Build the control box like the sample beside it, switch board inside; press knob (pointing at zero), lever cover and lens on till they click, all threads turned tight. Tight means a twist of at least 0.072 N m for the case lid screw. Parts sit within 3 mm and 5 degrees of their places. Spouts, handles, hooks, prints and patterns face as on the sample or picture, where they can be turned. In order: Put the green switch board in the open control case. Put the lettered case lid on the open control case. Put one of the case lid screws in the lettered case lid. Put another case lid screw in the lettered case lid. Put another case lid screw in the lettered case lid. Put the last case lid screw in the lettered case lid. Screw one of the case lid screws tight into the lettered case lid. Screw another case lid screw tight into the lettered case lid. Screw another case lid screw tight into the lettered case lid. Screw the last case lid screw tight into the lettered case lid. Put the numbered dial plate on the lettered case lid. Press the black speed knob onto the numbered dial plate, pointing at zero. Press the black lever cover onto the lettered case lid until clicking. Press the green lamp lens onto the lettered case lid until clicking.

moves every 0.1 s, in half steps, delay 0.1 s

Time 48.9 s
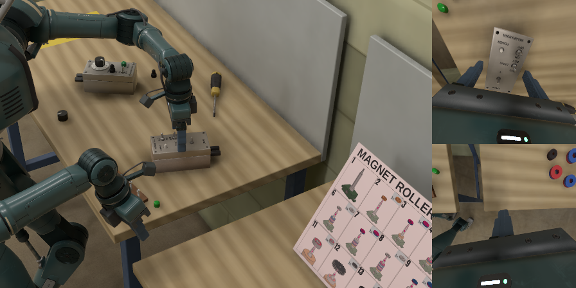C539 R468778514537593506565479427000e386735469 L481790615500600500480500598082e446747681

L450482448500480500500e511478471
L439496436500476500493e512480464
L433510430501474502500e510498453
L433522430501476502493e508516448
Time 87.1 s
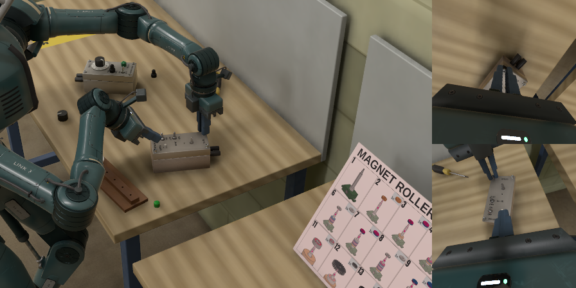C539 R469786608565569532545499411000e433756516 L497793626501600500556500417008e446743682

R501518511503500498500
R501510502
hold
hold
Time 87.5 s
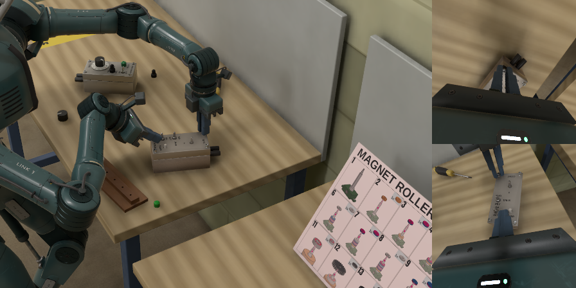C539 R469790612566567534545501410000e433760519 L497793626501600500556500417008e446743682

R498502501
R499506503
R498510505497500499500
R498512508
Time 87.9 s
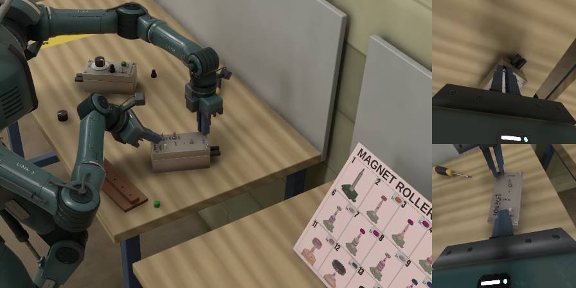C539 R469791613566567533545500411000e433761520 L497793626501600500556500417008e446743682

R497514506
R497518504500498500500
R499516503
R501512502
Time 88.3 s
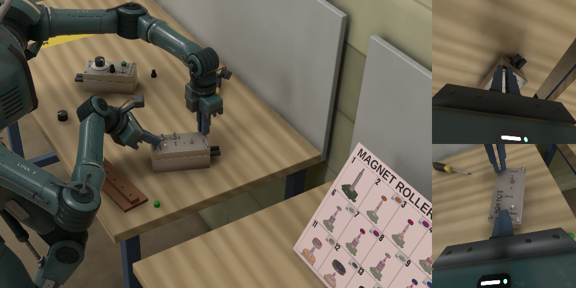C539 R468793614566567534545500411000e432762520 L497793626501600500556500417008e446743682

R500516500
hold
hold
R501518497 L500504500501544502500
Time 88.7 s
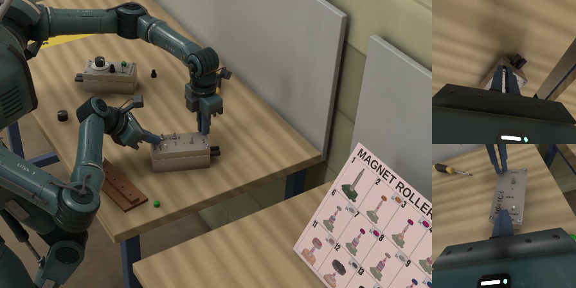C539 R468793614567566534546500411000e432763520 L497793626501600500556500417008e446743682

L500504500501588502500
L500504500501608502500
L500504500499610503500
L500504500499610503500
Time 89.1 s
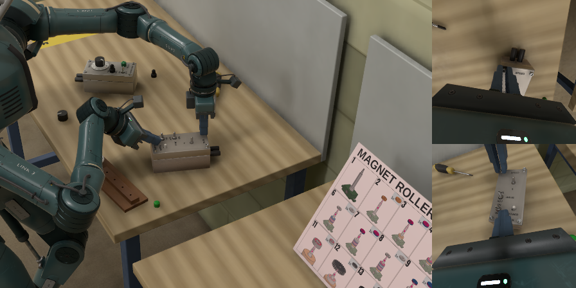C539 R468793614567565534546500411000e432763520 L497793626501600500498500400008e447742682

L500504500500608500500
L500504500500610500500
L500504500501610502500
L500504500501610502500
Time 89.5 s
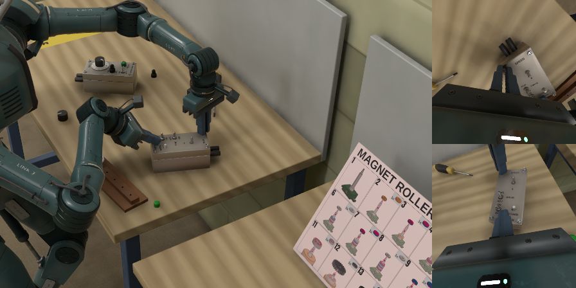C539 R468793614567565535546500411000e432763520 L497793626501600500421501439008e447741682

L500504500500610500500
L501504502500610500500
L501504502501610502500
L501504502501610502500
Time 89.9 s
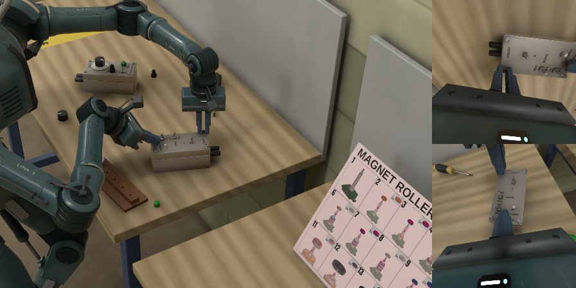C539 R468793614567565534546500411000e432763520 L497793626501600500400501505008e447740682

L501504502501608502500
L501504502500608500500
L501504502500610500500
L501504502501610502500
